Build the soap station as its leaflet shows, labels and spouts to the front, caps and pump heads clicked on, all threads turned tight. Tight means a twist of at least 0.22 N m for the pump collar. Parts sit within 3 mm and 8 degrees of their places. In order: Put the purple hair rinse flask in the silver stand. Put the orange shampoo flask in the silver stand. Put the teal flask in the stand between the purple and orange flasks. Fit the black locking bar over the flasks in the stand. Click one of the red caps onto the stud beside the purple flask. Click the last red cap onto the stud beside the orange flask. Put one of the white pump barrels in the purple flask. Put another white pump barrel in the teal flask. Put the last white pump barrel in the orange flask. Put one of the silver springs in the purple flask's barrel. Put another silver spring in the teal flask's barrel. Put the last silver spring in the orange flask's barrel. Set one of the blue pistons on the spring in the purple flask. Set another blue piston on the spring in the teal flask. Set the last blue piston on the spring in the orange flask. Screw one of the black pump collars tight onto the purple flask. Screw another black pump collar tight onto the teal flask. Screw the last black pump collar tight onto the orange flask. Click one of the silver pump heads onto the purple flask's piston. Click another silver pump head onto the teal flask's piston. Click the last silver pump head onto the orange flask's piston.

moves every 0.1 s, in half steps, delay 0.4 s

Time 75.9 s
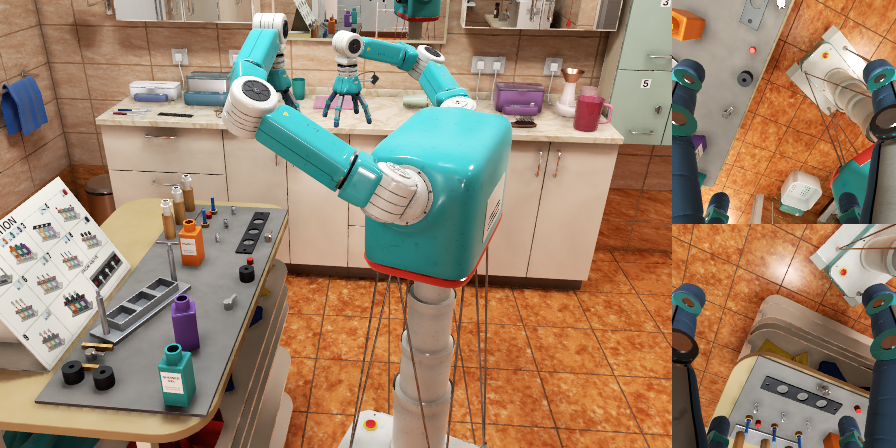C528 R506639682500600499455499411126t500427623i572500623m500572623r428500623e566607714 L459614601500600500546500589126t500573623i573500623m500427623r427500623e453587532

B504461493
R501494494 L501496492 B503461495
hold
R503498500
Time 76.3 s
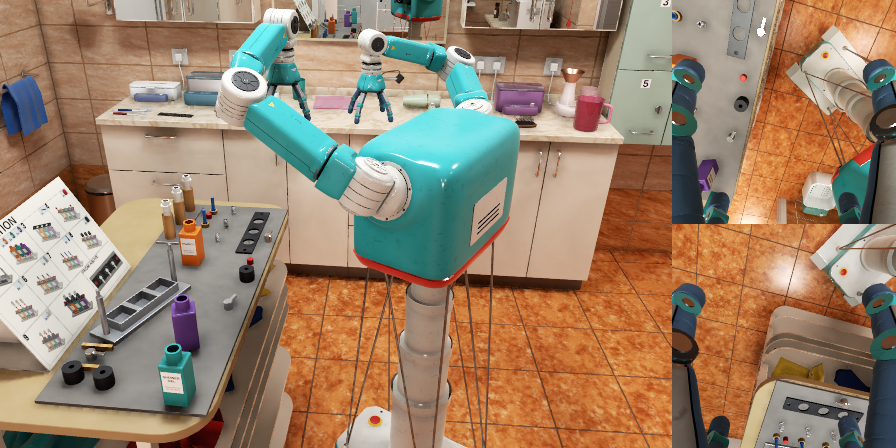C528 R522639689500600499442499419126t500427623i572500623m500572623r428500623e588607709 L463614616500600500559500581126t500573623i573500623m500427623r427500623e447587550

hold
R499498498
hold
hold
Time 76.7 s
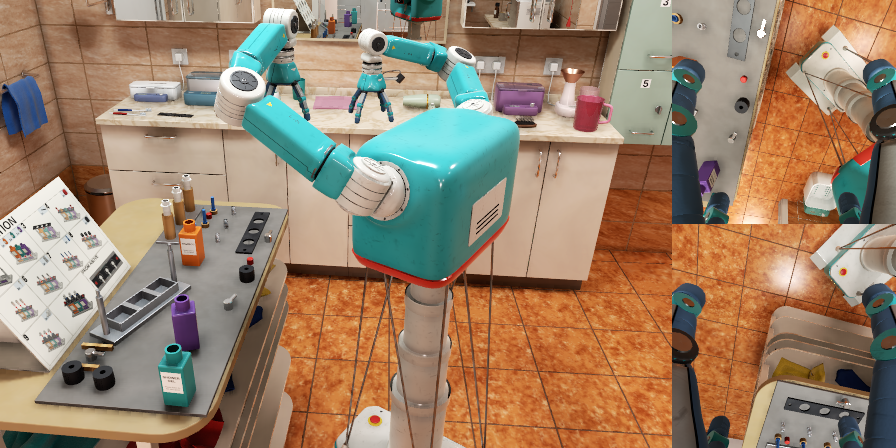C528 R522639688500600499441499419126t500427623i572500623m500572623r428500623e589607709 L463614616500600500559500581126t500573623i573500623m500427623r427500623e446587551

hold
hold
L493508482500494500500e491496476 B500500500
L484518461500488500500e485488450
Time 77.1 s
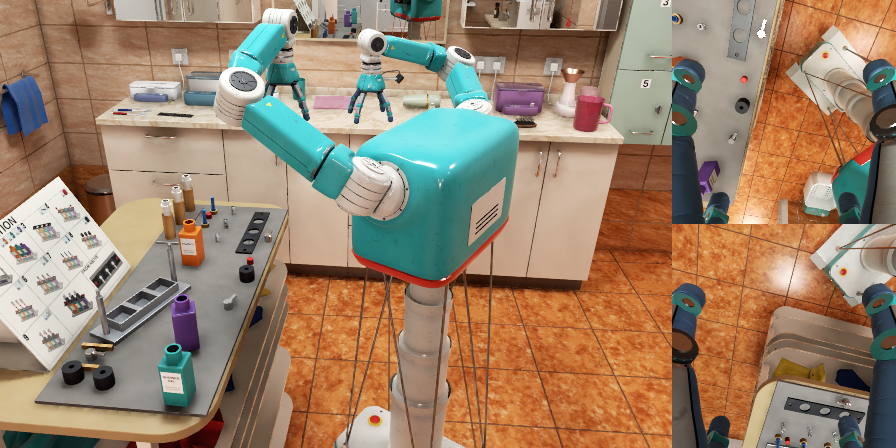C528 R522639688500600499441499419126t500427623i572500623m500572623r428500623e588607709 L463614616500600500559500581126t500573623i573500623m500427623r427500623e446587551

L476528437500478500500e482484424
R499496496 L461538418500464500500t500496500i496500500m500504500r504500500e475496404
R493498498500498500500 L455548407500458500500t500488500i488500500m500512500r512500500e472512396
L456550402500456500500t500488500i488500500m500512500r512500500
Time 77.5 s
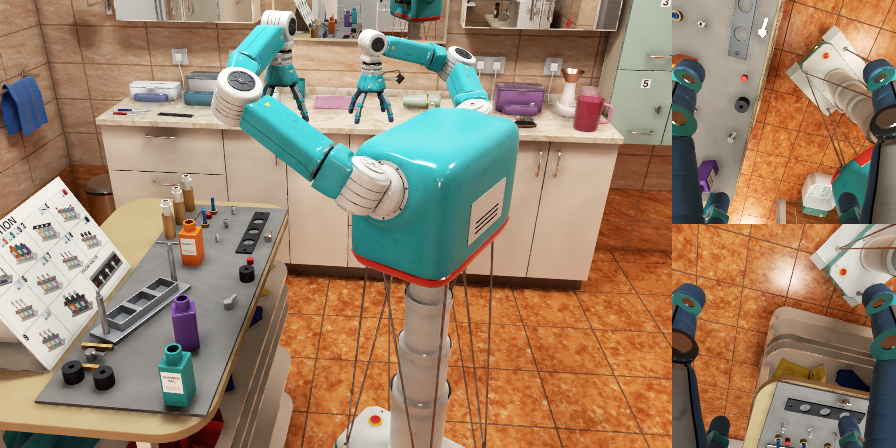C528 R523639689500600499440499420126t500427623i572500623m500572623r428500623e589607709 L462616614500600500557500582126t500573623i573500623m500427623r427500623e445586549

L459550402500456500500t500490500i489500500m500511500r511500500
R506496498 L459550402500456500500t500493500i489500500m500511500r511500500
R506498501500502500500 L455552405500456500500t500495500i489500500m500511500r511500500
L454552406500456500500t500495500i489500500m500511500r511500500
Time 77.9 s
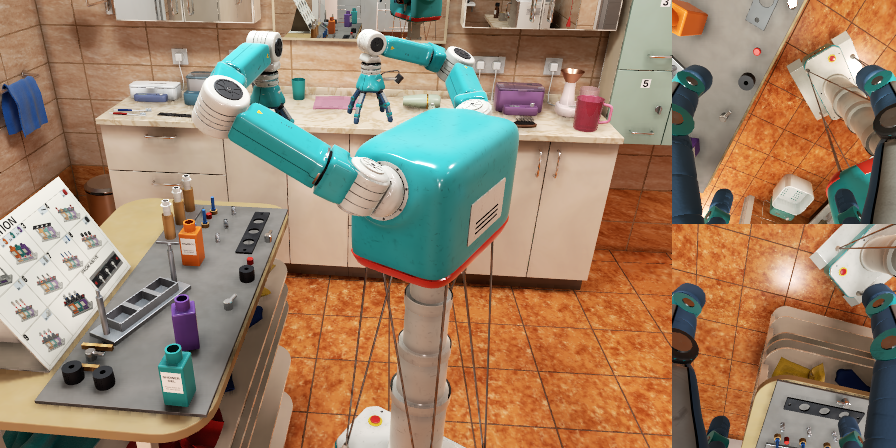C528 R521639688500600499442499419126t500427623i572500623m500572623r428500623e588607709 L454625596500600500533500594117t500565624i565500624m500435624r435500624e440585530

L454552403498456501500t500495500i489500500m500511500r511500500
L456550402497456500500t500493500i489500500m500511500r511500500e528522405
L457550403499454498500t500492500i488500500m500512500r512500500e535520410
L456552402500454500500t500491500i488500500m500512500r512500500e540522413
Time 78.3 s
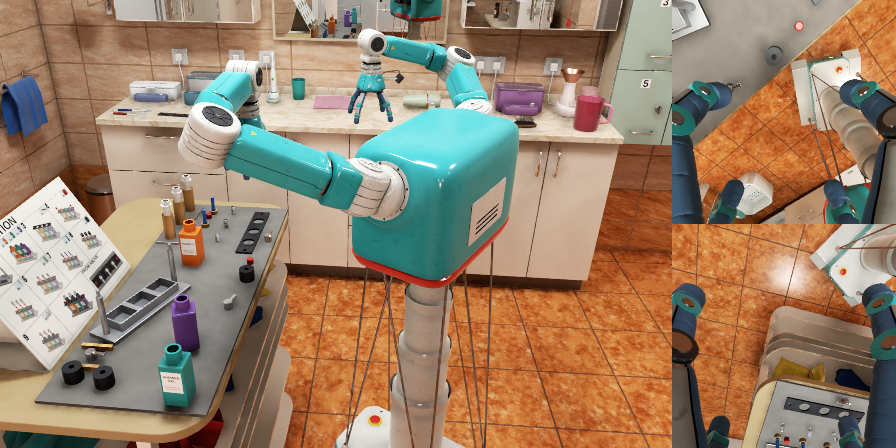C528 R521639688500600499441499419126t500427623i572500623m500572623r428500623e588607709 L444637575500600501500499600094t500556624i552500623m500448624r448500623e438592506

L456554402500456500500t500491500i488500500m500512500r512500500
L456552402500456500500t500490500i494500500m500506500r506500500
L456552402498454501500t500488500i494500500m500506500r506500500
L454552400498454501500t500488500
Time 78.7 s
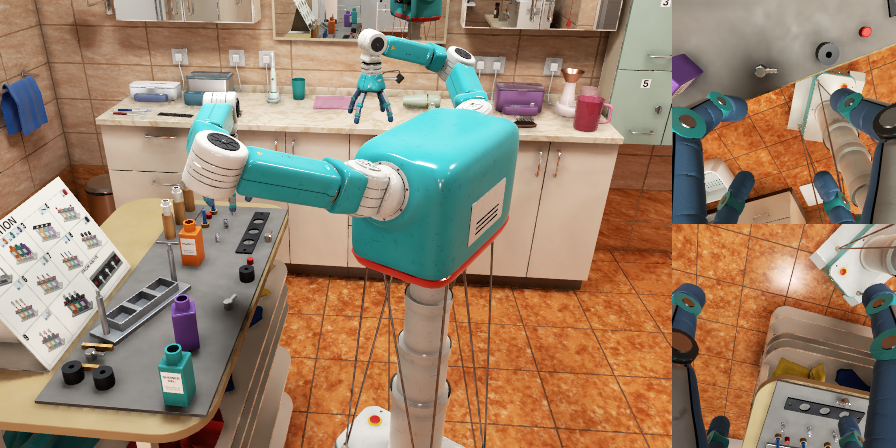C528 R522639688500600499441499419126t500427623i572500623m500572623r428500623e588607709 L434649554500600500466500594074t500548624i540500624m500460624r460500624e444597485

L454550403498456501500t500494498i488500497m500512497r512500497
L457552403498458501500t500497500i498500500m500502500r502500500
L462548412500462500500t500498500
L467544429500466500500i504500501m500496501r496500501
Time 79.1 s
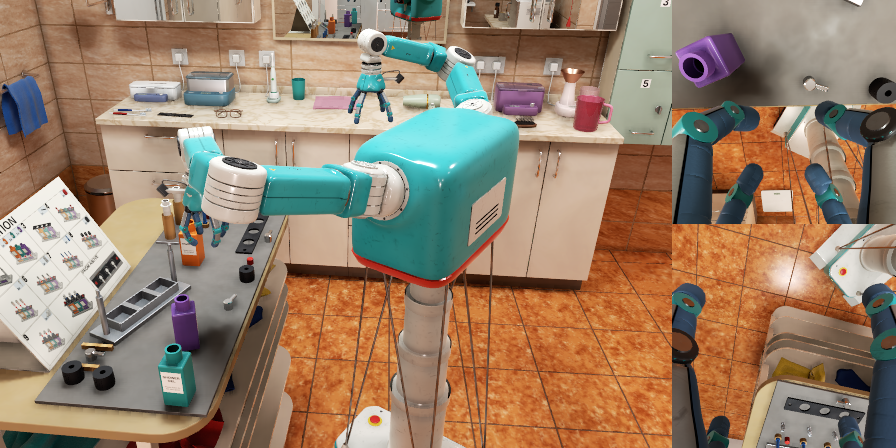C528 R522639688500600499441499419126t500427623i572500623m500572623r428500623e588607709 L424661533500600500436500577052t500535624i531500624m500469624r469500624e454602469

L480540457498480501500
L495534484500494503500
L500518497
L503504500500500500500
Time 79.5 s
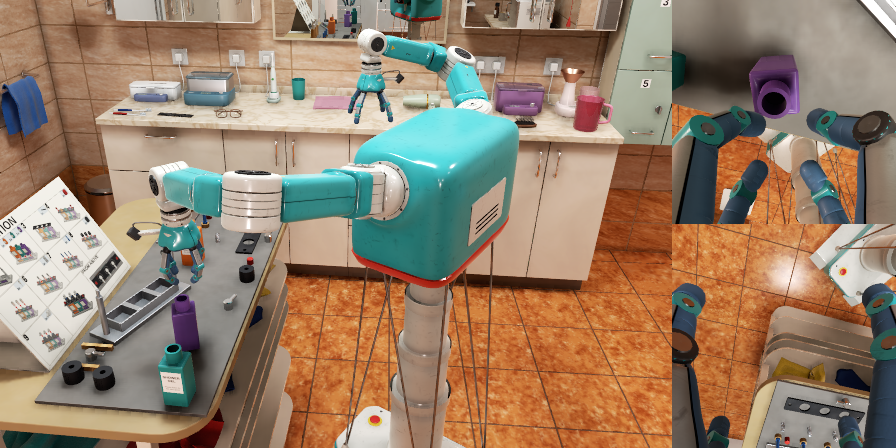C528 R522639688500600499441499419126t500427623i572500623m500572623r428500623e588607709 L415672513501600500416500554043t500530623i527500623m500473623r473500623e462603462

hold
L500496500
L500498503
L502510512500502500500
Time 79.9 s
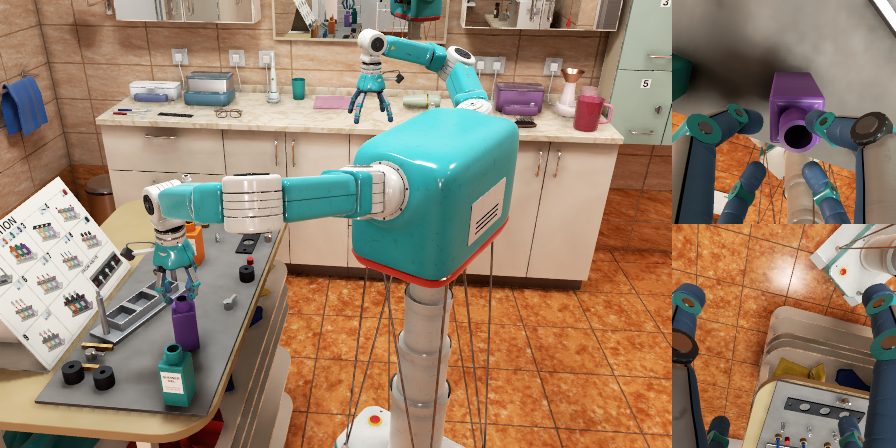C528 R521639688500600499441499419126t500427623i572500623m500572623r428500623e588607709 L414679509500600500413500549043t500529623i528500623m500472623r472500623e463604461

L502522519500504500500
L500530513
L501532504t500495500i495500500m500505500r505500500
L500522500
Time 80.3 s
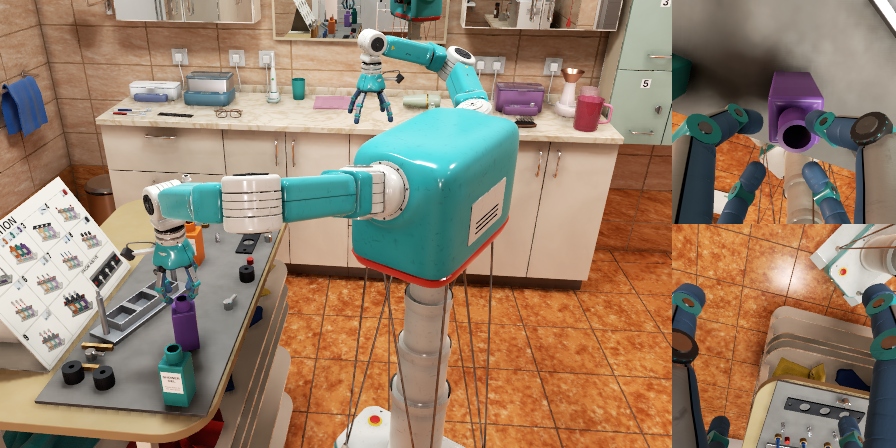C528 R522639688500600499441499419126t500427623i572500623m500572623r428500623e588607709 L414679510500600500413500549043t500529623i528500623m500472623r472500623e462604461

Lt500495500i494500500m500506500r506500500
L502498499t500495500i494500500m500506500r506500500
Lt500495500i494500500m500506500r506500500
Lt500495500i494500500m500506500r506500500
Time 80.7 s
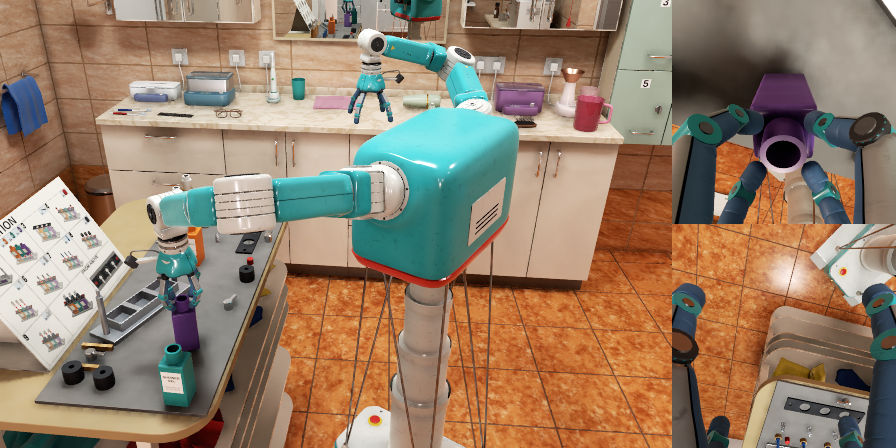C528 R521639688500600499441499419126t500427623i572500623m500572623r428500623e588607709 L414686512500600500414500550040t500526623i527500623m500473623r473500623e459605463

Lt500495500i496500500m500501500r504500500
Lt500494497i491500496m500509496r509500496
Lt500486492i478500488m500522488r522500488
Lt500478486i468500478m500533478r532500478
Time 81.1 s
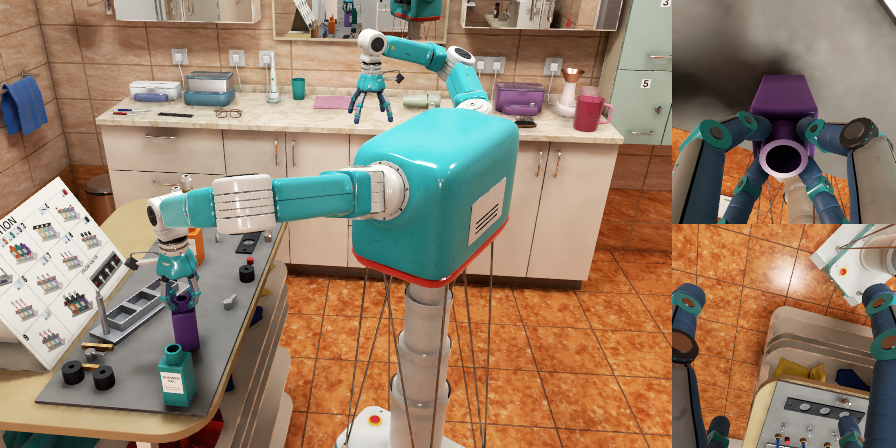C528 R522639688500600499441499419126t500427623i572500623m500572623r428500623e588607709 L414686512500600500414500550028t500521623i521500624m500479624r479500624e459605463

Lt500477485i467500476m500534476r533500476
Lt500478486
L503496500m500533477
hold
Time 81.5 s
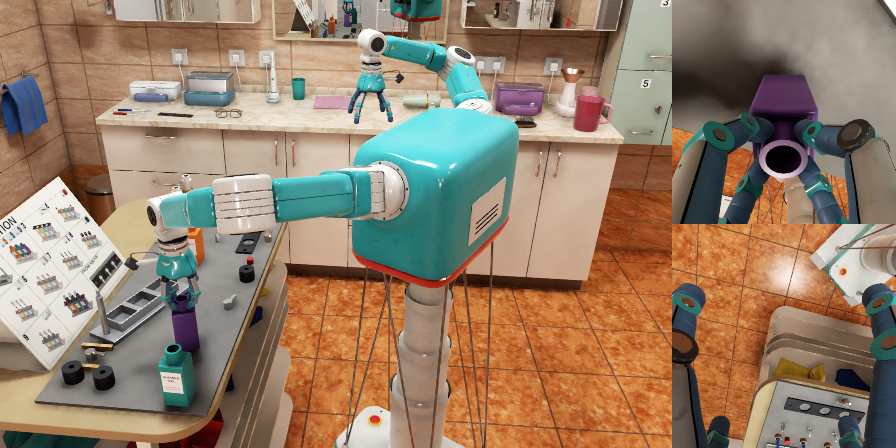C528 R521639688500600499441499419126t500427623i572500623m500572623r428500623e588607709 L414686512500600500414500550025t500519623i519500623m500481623r481500623e459605463

hold
hold
L500480500
L497466505500502500500
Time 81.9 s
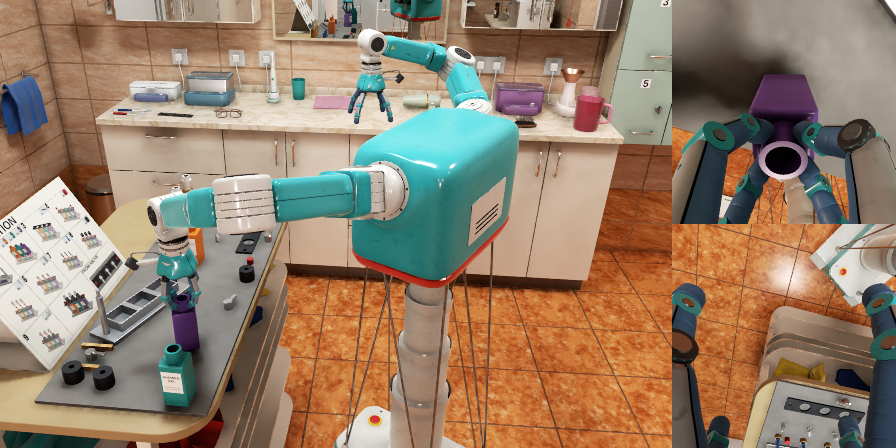C528 R521639688500600499441499419126t500427623i572500623m500572623r428500623e588607709 L414686512500600500414500550023t500518622i518500623m500481623r482500623e459605463

L485466525500514500500
L469472551500524500500
L456474572500534500500e447504552
L446472586500542500500e439502568
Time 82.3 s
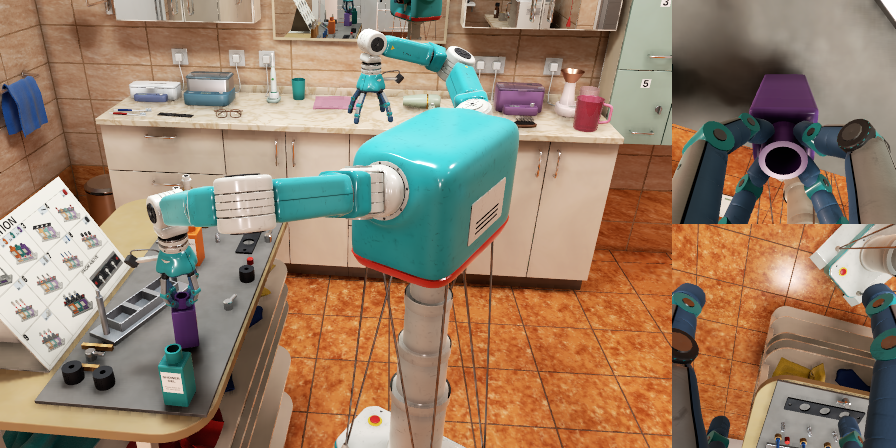C528 R521639688500600499441499419126t500427623i572500623m500572623r428500623e588607709 L414684513500600500414500550023t500518622i518500623m500481623r482500623e459605463

L445470591500544500500
L447472590500544500500
L444470590501544502500
L446472588501544502500
